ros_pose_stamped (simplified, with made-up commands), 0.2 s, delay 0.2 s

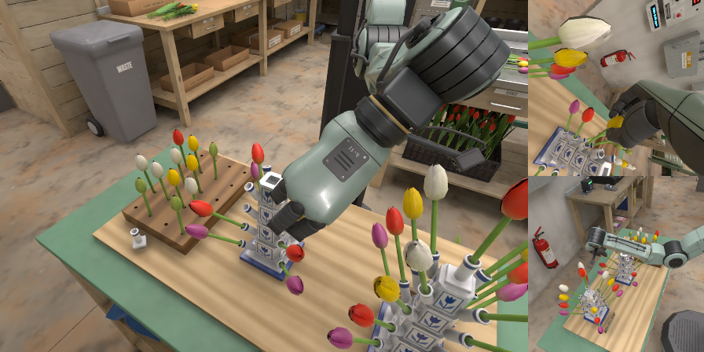R 746 35 1107, -27 -45 -85, 94 -32 -13, 20, tips 19 36 149, 30 74 149, 8 75 149, -13 50 71. Camera 1029 113 1431, -68 -32 -66, -41 91 -2
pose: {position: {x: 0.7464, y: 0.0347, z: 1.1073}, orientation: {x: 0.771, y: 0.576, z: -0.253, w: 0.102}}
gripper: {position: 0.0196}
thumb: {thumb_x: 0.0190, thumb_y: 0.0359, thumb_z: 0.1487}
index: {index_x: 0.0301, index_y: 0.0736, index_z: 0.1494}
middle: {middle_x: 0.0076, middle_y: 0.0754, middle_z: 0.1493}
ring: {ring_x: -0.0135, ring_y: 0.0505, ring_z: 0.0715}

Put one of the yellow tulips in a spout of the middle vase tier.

pose: {position: {x: 0.7401, y: 0.0298, z: 1.0885}, orientation: {x: 0.767, y: 0.576, z: -0.264, w: 0.100}}
gripper: {position: 0.0047}
thumb: {thumb_x: 0.0197, thumb_y: 0.0405, thumb_z: 0.1476}
index: {index_x: 0.0299, index_y: 0.0722, index_z: 0.1490}
middle: {middle_x: 0.0075, middle_y: 0.0728, middle_z: 0.1484}
ring: {ring_x: -0.0135, ring_y: 0.0505, ring_z: 0.0714}
